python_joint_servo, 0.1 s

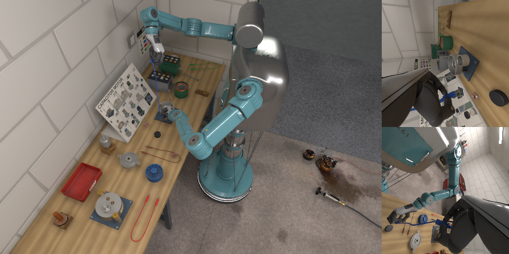R joints 94 -1 -49 51 101 -98 -82, 491 54 506, 27 26 -93, -69 73 0, 1, tips 18 34 107, 18 55 109, 6 45 63. L joints 60 46 -96 108 3 -24 4, 479 98 153, 76 -1 -65, 0 100 -1, 1, tips 19 -34 107, 19 -56 108, 6 -44 63. Torso joints 478. Base. Camera 206 1058 1323, 6 -61 -79, -99 -12 2
right.servo_j([1.649, -0.010, -0.853, 0.897, 1.755, -1.702, -1.434])
right.gripper.move(0.001)
right.move_thumb(0.018, 0.034, 0.107)
right.move_index(0.018, 0.055, 0.109)
right.move_middle(0.006, 0.045, 0.063)
left.servo_j([1.049, 0.800, -1.673, 1.888, 0.050, -0.425, 0.070])
left.gripper.move(0.001)
left.move_thumb(0.019, -0.034, 0.107)
left.move_index(0.019, -0.056, 0.108)
left.move_middle(0.006, -0.044, 0.063)
torso.move(0.478)
base.move(0.000, 0.000, 0.000)

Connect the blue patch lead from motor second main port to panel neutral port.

right.gripper.move(0.000)
right.move_thumb(0.019, 0.047, 0.100)
right.move_index(0.022, 0.041, 0.100)
right.move_middle(0.006, 0.046, 0.063)
left.gripper.move(0.000)
left.move_thumb(0.020, -0.044, 0.101)
left.move_index(0.021, -0.046, 0.101)
left.move_middle(0.006, -0.045, 0.062)
